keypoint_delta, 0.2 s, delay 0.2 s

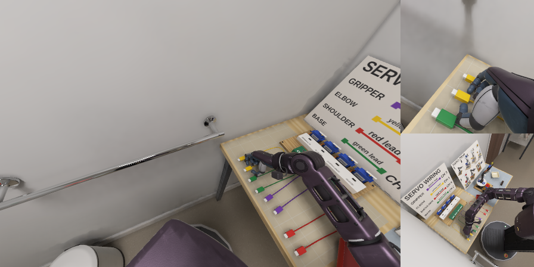R 188 528 252, -32 94 -13, -38 0 92, 12, tips 15 22 90, 14 56 91, 5 37 62, -8 33 55, -18 33 48. Base. Camera 1345, 0 78 63, 100 0 0

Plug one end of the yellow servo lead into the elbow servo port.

R500501500496499508503499492t500505500i501492500m500500500r500501501l501499502
